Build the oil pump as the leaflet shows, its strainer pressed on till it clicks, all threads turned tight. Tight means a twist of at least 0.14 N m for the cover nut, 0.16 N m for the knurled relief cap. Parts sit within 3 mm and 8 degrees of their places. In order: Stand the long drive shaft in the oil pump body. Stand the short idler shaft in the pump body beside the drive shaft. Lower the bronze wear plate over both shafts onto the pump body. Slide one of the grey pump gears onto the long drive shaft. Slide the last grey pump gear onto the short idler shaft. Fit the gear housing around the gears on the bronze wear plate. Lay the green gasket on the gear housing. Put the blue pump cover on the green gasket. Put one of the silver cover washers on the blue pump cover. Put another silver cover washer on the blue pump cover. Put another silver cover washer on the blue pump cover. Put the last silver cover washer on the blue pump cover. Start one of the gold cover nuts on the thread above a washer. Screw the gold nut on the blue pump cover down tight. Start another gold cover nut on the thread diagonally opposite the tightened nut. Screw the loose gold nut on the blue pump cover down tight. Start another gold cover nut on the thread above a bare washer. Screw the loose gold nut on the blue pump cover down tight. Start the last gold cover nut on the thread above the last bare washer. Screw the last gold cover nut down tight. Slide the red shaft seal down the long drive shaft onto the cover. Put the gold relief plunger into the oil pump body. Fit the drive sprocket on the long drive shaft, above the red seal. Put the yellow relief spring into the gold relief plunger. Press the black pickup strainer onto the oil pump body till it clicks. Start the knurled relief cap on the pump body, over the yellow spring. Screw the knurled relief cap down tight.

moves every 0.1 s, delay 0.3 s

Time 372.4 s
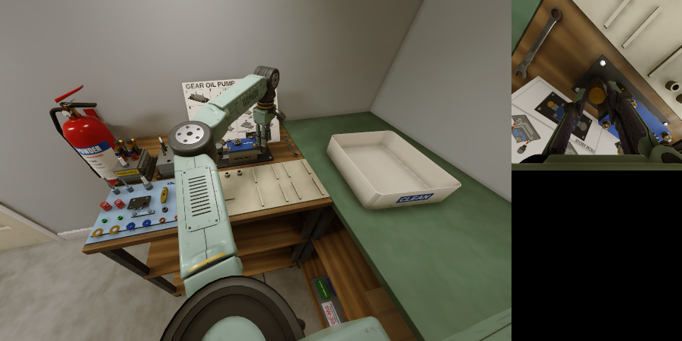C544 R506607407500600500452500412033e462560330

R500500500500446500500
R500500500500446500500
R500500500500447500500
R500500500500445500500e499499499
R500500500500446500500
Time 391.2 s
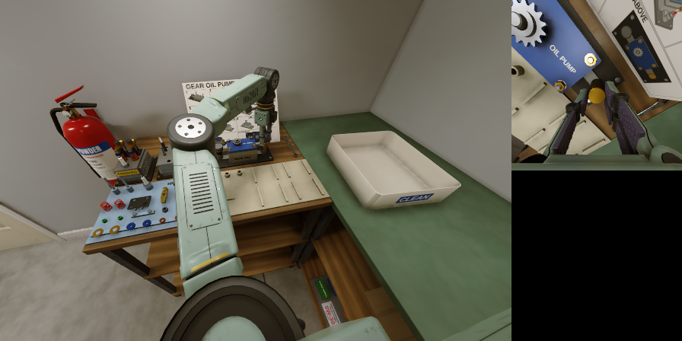C544 R506608407500600500546500589027e463555329

R500500500500555500500
R500500500500555500500
R500500500500555500500
R500500500500556500500
R500500500500555500500
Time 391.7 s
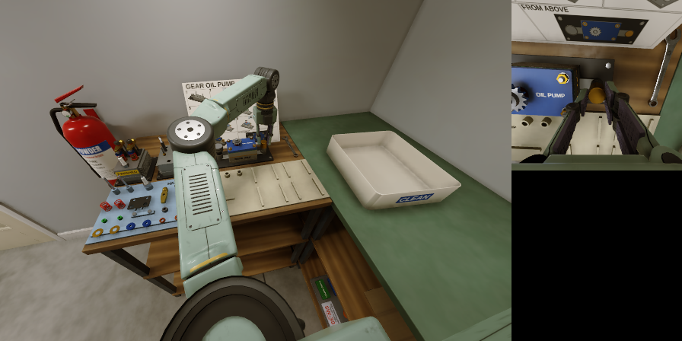C544 R506608407500600500598500518027e462557329

R500500500500555500500
R500500500500555500500
R500500500500555500500
R500500500500543500500
R500500500500522500500
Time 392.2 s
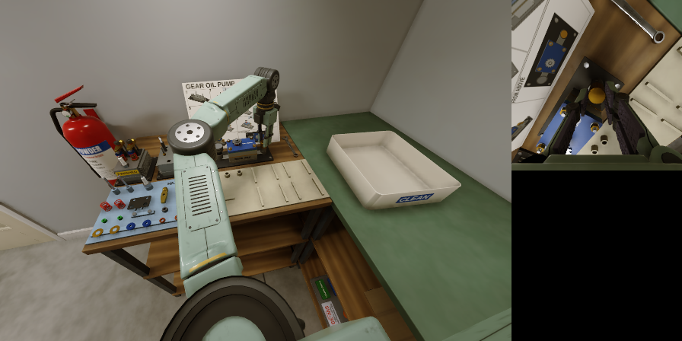C544 R506608407500600500566500425027e462559329

hold
hold
R500500500499501500540
R500500500499501500540
R500500500500501500540
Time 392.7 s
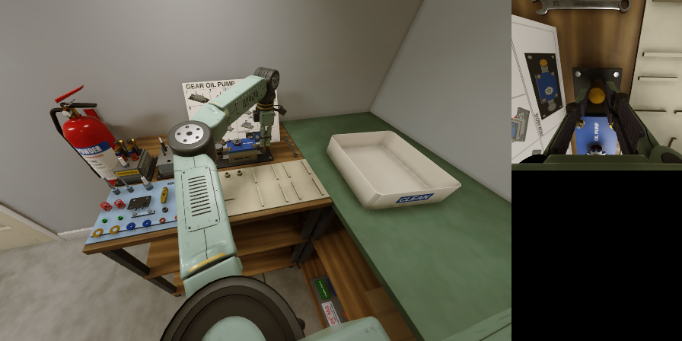C544 R506608407500600500523500403027e462560329

R500500500500500500535
hold
hold
hold
hold
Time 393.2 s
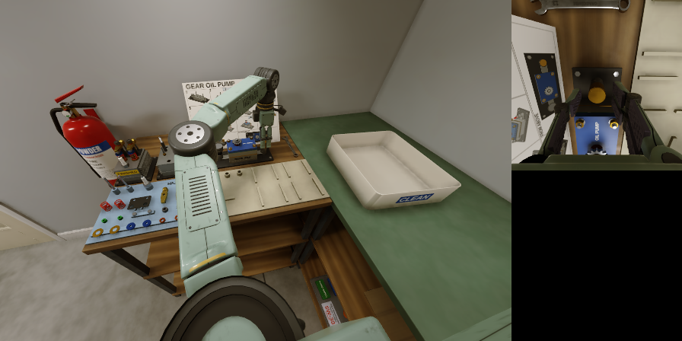C544 R506608407500600500522500403056e462560330

R500499500
R500493500
R500484499
R501472497
R501461494
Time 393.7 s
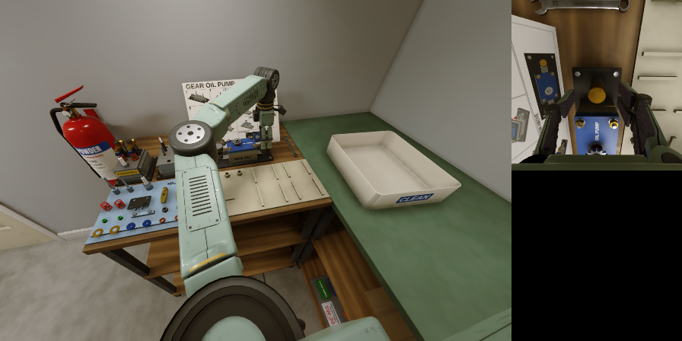C544 R506607407500600500522500403070e462560330

R503456486
R505457476
R507463465
R509471459
R510475457
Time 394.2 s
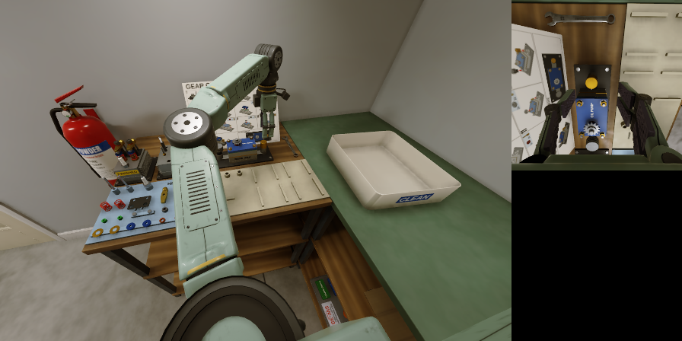C544 R507589403500600500522500403070e464552328

R509479460
R507485468
R504490479
R502496490
R501499497
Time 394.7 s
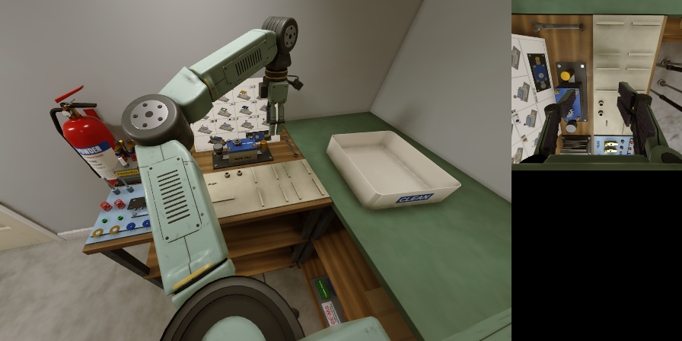C544 R512575382500600501522501402070e454542320

hold
hold
hold
hold
hold
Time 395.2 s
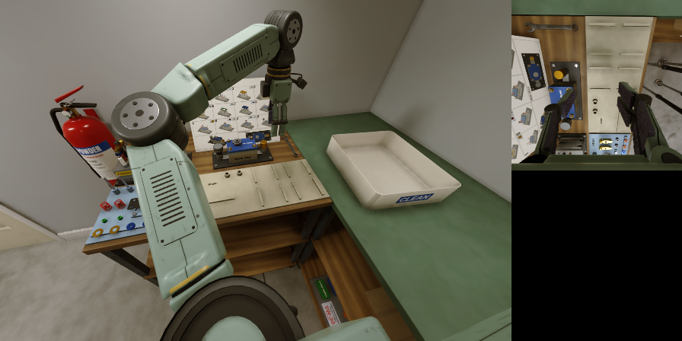C544 R512573378500600500522500403070e452540318

hold
hold
hold
hold
hold
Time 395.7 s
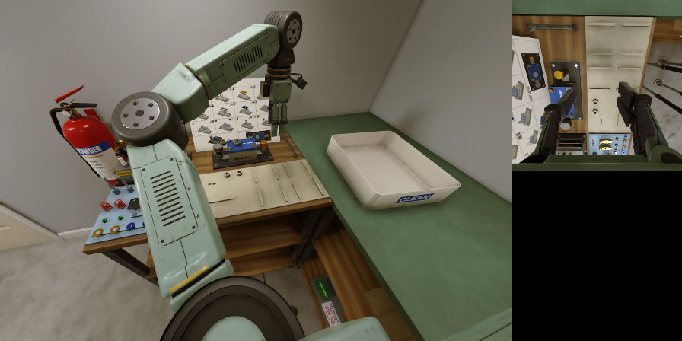C544 R512573378500600500522500403070e452541318

hold
hold
hold
hold
hold
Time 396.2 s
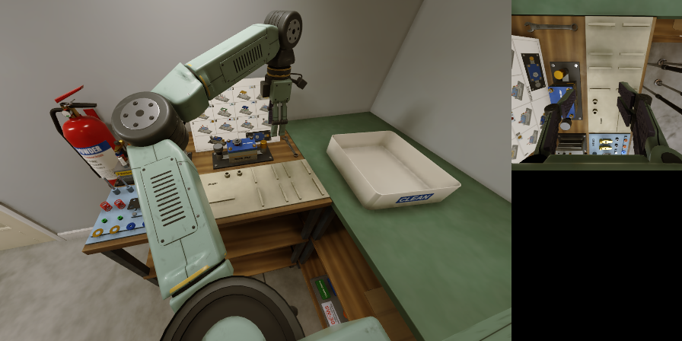C544 R512573378500600500522500403070e452541318

done
